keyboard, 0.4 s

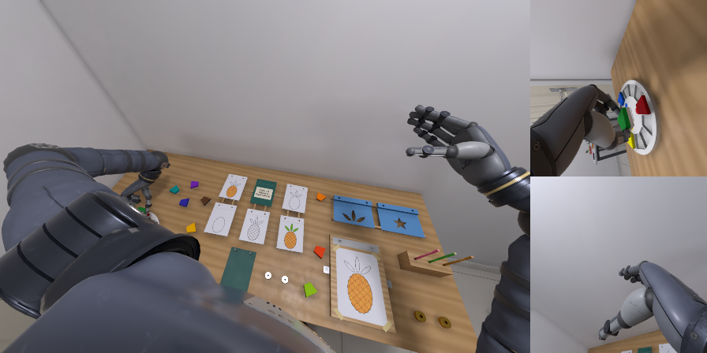R 297 215 284, -88 4 48, 47 -15 87, 96, tips 15 -12 123, 21 106 124, 4 106 125, -13 107 122, -28 104 102. L -501 642 335, 5 76 -65, 100 1 9, 18, tips 16 -23 125, 16 -68 126, 7 -45 63, -10 -43 56, -22 -42 51. Base. Camera 720, 0 79 62, 100 0 0

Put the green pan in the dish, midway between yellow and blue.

L> a24 f9 s61 q32 x15
